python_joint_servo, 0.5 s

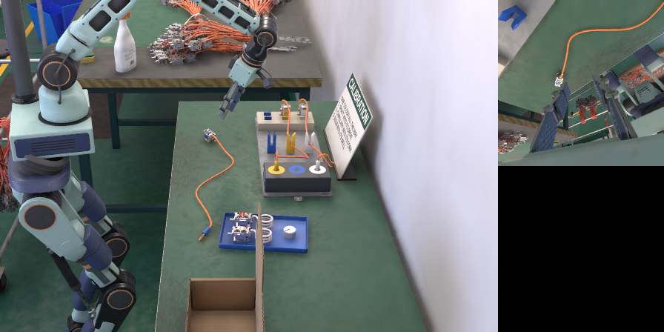R joints 8 40 -2 84 14 79 24, 498 -19 985, -32 27 -91, -64 -77 -1, 48. Torso joints 375. Base. Camera 90 -1841 1887, 22 83 -51, 97 -24 2
arm.servo_j([0.142, 0.693, -0.042, 1.468, 0.246, 1.372, 0.412])
arm.gripper.move(0.048)
torso.move(0.375)
base.move(0.000, 0.000, 0.000)

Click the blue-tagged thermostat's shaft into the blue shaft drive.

arm.servo_j([0.206, 0.794, -0.021, 1.510, 0.478, 1.341, 0.569])
